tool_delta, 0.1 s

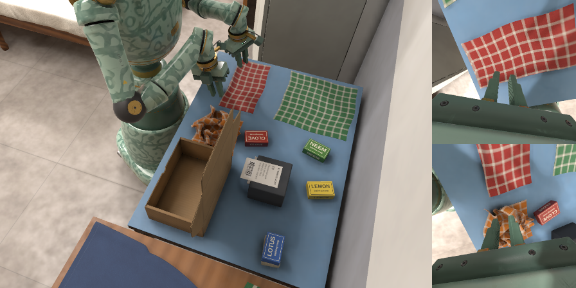R 5 953 864, 23 97 -10, 91 -25 -33, 18. L 101 986 1048, 16 99 -1, -76 12 -64, 18. Base. Camera 1063, 0 83 56, 100 0 0

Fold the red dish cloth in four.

R496505499503500500500 L512505505498496485500 B500500500
